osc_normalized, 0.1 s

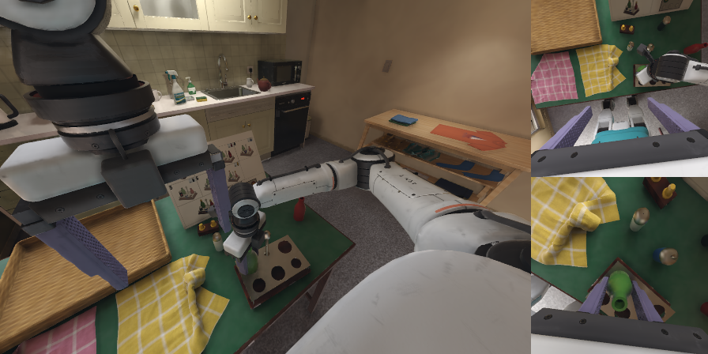R 394 -170 74, 0 0 -100, 45 -89 0, 52. L 326 -32 377, 0 0 -100, 0 -100 0, 128. Base. Head -35 37. Camera 141 -50 603, 65 -46 -60, -58 -81 0

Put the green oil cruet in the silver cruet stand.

[0.003, -0.001, -0.007, 0.000, 0.000, 0.000, 0.03, 0.000, 0.000, 0.000, 0.000, 0.000, 0.000, -1.00, 0.000, 0.000, 0.000, 0.000, 0.000]
